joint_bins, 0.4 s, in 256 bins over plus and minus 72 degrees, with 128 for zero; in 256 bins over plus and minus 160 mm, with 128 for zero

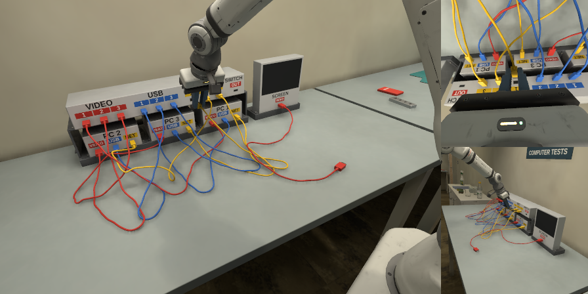R joints -2 24 98 -17 31 30, 698 -15 148, 47 -14 -87, 28 96 0, 13. Torso joints 404. Camera 141 381 412, 65 -55 -53, -67 -74 -5

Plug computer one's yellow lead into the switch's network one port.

128 130 126 129 129 127 0 128
